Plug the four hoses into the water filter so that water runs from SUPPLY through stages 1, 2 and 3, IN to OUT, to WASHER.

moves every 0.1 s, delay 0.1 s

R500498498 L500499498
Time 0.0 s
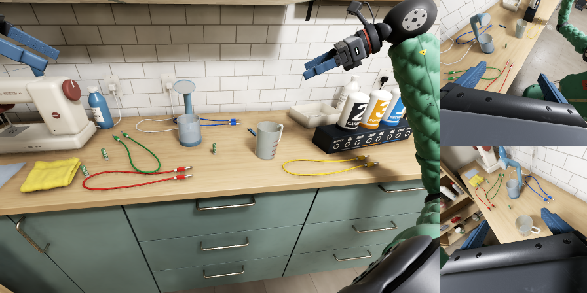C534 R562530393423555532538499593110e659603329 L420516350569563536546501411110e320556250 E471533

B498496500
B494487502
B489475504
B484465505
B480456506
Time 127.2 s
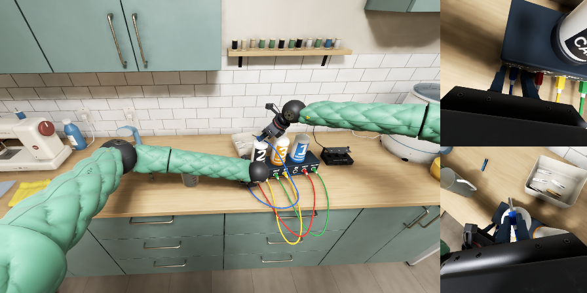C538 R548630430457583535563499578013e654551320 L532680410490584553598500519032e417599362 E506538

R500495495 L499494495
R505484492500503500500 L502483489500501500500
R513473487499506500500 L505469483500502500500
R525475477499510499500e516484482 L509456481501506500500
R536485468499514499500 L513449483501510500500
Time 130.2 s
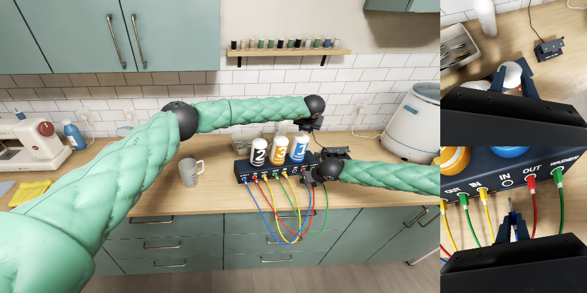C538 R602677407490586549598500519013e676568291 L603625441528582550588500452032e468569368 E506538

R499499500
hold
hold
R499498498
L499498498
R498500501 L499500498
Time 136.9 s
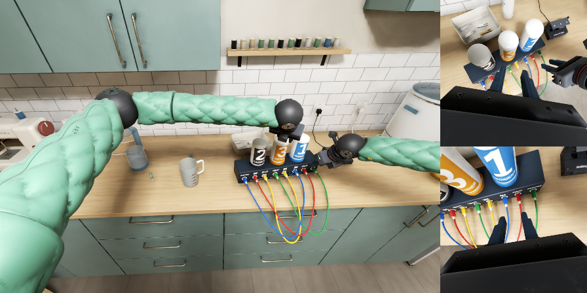C538 R610650407491587548598500518032e682555283 L567612406528580553587502451032e425561371 E506538

done
